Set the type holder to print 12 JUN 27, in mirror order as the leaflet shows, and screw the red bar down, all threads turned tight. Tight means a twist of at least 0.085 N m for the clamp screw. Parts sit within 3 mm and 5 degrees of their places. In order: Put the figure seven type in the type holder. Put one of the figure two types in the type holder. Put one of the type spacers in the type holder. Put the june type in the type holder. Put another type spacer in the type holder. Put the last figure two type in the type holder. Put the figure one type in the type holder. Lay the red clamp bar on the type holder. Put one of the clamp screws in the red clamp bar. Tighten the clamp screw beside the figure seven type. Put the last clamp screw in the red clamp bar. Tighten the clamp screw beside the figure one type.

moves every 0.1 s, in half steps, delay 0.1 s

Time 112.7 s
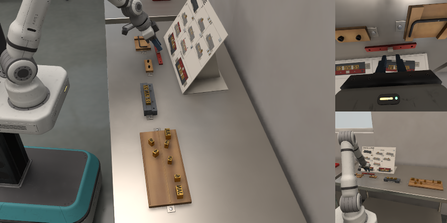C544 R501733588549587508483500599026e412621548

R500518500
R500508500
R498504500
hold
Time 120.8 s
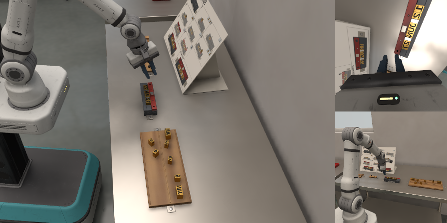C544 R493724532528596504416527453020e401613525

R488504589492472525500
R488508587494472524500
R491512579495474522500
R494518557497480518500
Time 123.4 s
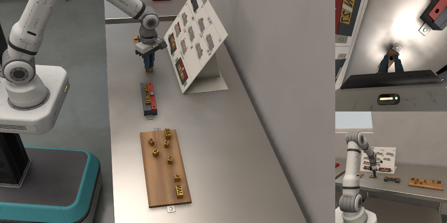C544 R490736559500600500431500428009e418622538

hold
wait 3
R498486500
R498470498500498500500
R499452490500488500500
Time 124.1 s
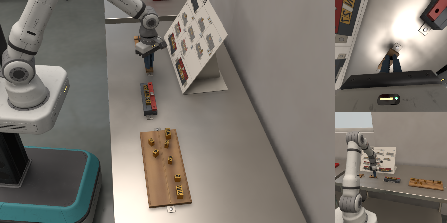C544 R490735559500600500431500428009e418622538

R502446476500476500500
R503452450500468500500
R503468426500464502500
R504482414500462502500
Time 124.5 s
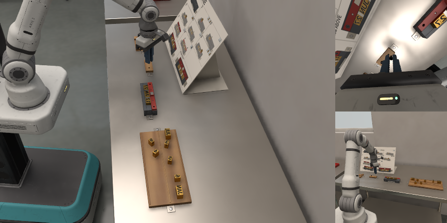C544 R490724552500600500446500416009e412618532

R504494410500462500500
R502500412500464500500
R503504418498466500500
R504510440498472500500
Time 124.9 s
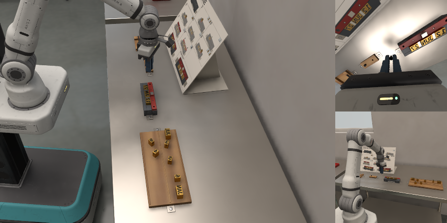C544 R491723533500600501471501404009e411617525

R502516464500480500500
R499516484500490500500
R500510494
R500506500
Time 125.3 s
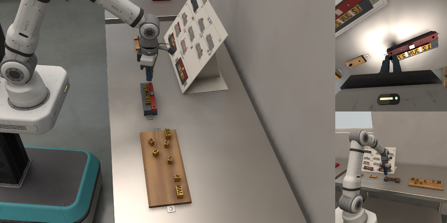C544 R491726526499600500483500401009e413618524

hold
R500502500
hold
hold
hold
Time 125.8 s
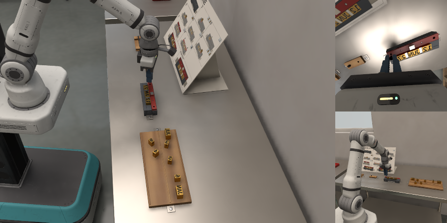C544 R492727526500600500483500402009e413618524

R502506500
R502512500
R502512500
R500510500
R500510500
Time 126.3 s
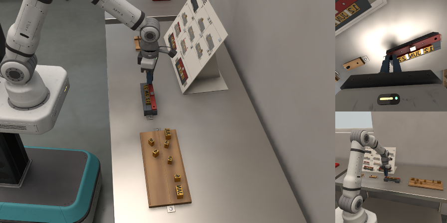C544 R492729526499600500483500402009e414619524

R500510500
R500510500
R500508500
R500504500
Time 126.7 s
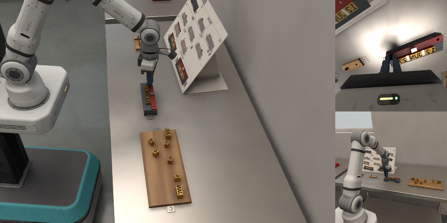C544 R492731526500600500483500402009e416619524

hold
R500502500
hold
R500502500500508500500
R500502500500546500500
R500502500500588500500
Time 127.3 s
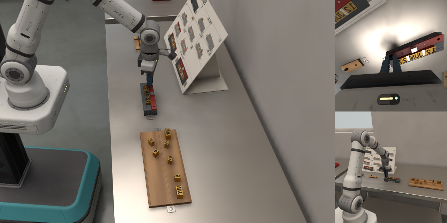C544 R492731526500600500477500403009e416619524

R500502500500610500500
R500502500500614500500
R500502500500614500500
R500502500498614500500
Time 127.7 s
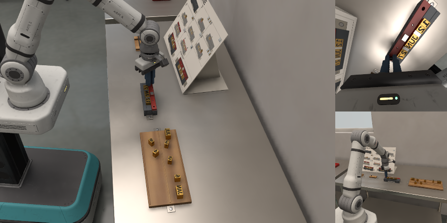C544 R492731525500600501415500448009e415619524

R502502500498614500500
R502502500500614500500
R502502500500614500500
R502502500500614498500
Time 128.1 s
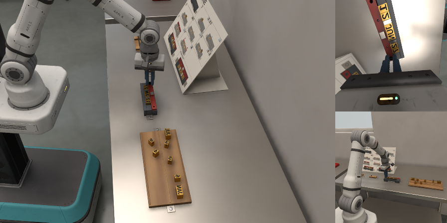C544 R492731525500600500402500518009e416619524

R502502500500614498500
R502502500500616500500
R502502500500614500500
R502502500500614500500
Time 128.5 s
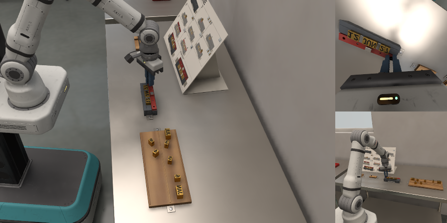C544 R492731526500600500457500590009e415619524

R502502500500614500500
R502502500500614498500
R502502500500614498500
R502502500500614500500
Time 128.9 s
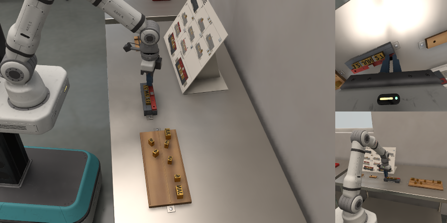C544 R492731526500600500538500593009e415619524

R502502500500614500500
R502502500500614500500
R502502500500614500500
R500502498500614498500
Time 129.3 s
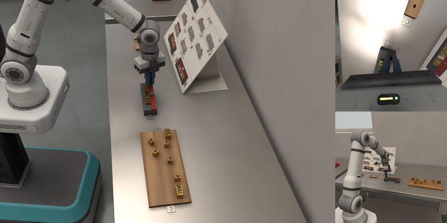C544 R492731526500600500590500543009e416619524

R500500500500614498500
R500500500500612500500
R500500500500612500500
R500500500500612500500
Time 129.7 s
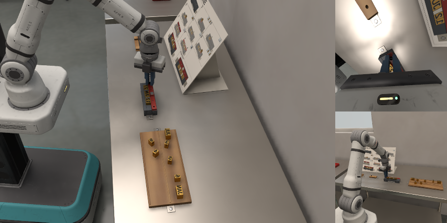C544 R492732526500600500588500453009e415619524

R500500500500614500500
R500500500500606500510
R500500500500566500507
R500500500500524500500
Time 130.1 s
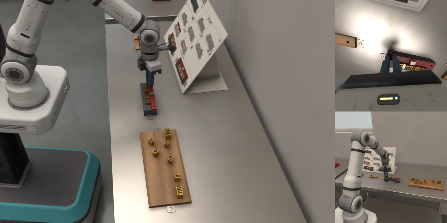C544 R492732526500600500536500407009e415619524

hold
R500500500500500500500
hold
hold
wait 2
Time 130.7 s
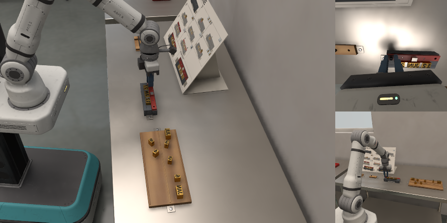C544 R492732526500600500525500403016e416619524

R500488500
R500478500500492500500
R498480500500456500500
R500492500500416500500
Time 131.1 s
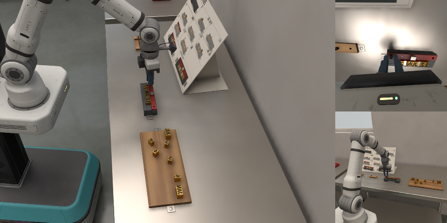C544 R492729526500600500531500405016e414619524

R500500500500396500500
R500500500500392500500
R500500500500392500500
R500500500500392500500
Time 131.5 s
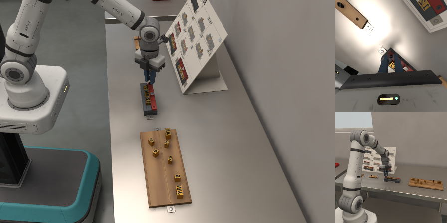C544 R492728526500600500588500452016e414619524

R500500500500392500500
R500498500500392500500
R500498500500392500500
R500500500500392500500
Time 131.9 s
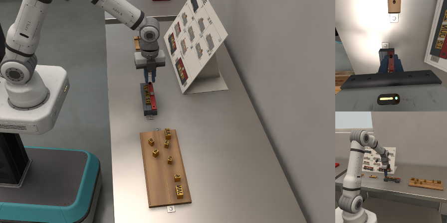C544 R492728526500600500596500530016e414619524

R500500498500392500500
R500500498500392500500
R500500500500392500500
R500500500500392500500
